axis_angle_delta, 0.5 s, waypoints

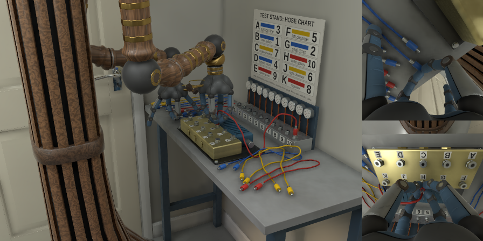R 446 -4 934, 2 -6 -100, 71 70 -2, 7, tips 0 -13 178, 13 0 178, 0 14 178, -15 0 178. L 368 260 852, 0 0 -100, -3 -100 0, 0, tips 0 9 162, 129 0 171, -1 -9 161, -114 0 178. Camera -202 -1204 1485, 35 86 -38, 92 -39 -3

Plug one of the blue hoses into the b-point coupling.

right position: -0.1 0.0 -1.1; rotation: 0.47 0.88 0.08 0.3; gripper: 0.0; thumb: 0.0 2.9 -2.1; index: -4.0 0.0 -3.3; middle: 0.0 -4.0 -3.3; ring: 4.0 0.1 -3.2
left position: 0.2 0.1 -0.1; rotation: 0.00 0.99 0.15 0.4; thumb: 0.0 -1.5 -1.3; index: -0.9 0.0 0.4; middle: 0.1 2.2 -2.0; ring: -0.1 0.0 0.0
